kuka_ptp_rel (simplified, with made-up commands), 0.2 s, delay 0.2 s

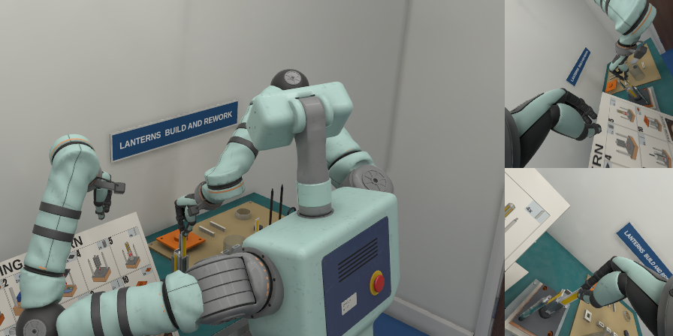R joints 132 44 -104 130 -140 94 -80, 431 -37 188, 13 0 -99, 98 -16 13, 0, tips 13 32 104, 14 43 105, 5 38 54. L joints 60 52 8 122 139 -132 59, 426 200 324, 10 -14 -99, -58 80 -17, 9, tips 13 -29 105, 18 -50 105, 4 -50 106. Torso joints 201. Base. Camera -573 1013 957, 57 -73 -39, -78 -63 5

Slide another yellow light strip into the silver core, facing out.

R: PTP_REL {A1 -0.09, A2 -0.05, A3 -0.07, A4 -0.14, A5 -0.08, A6 -0.08, A7 -0.02}
R: GRIP(0.1)
L: GRIP(8.4)
